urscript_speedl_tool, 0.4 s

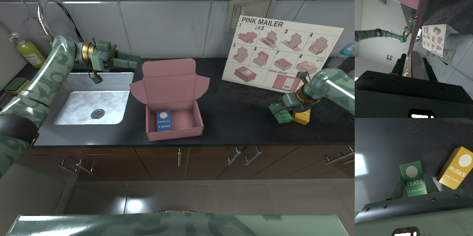R 447 498 397, -2 97 25, 99 -1 15, 47. L -142 294 447, 99 17 -1, -1 14 99, 40. Base. Head 0 54. Camera 1405, 0 81 58, 100 0 0

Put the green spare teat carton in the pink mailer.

speedl(in_tool([0.055, -0.122, -0.179, 0.00, 0.00, 0.00]), a=5) # right
rq_move(166) # right
speedl(in_tool([0.000, 0.000, 0.000, 0.00, 0.00, 0.00]), a=5) # left
rq_move(162) # left
set_base([0.000, 0.000, 0.000])
set_head([0.00, 0.00])
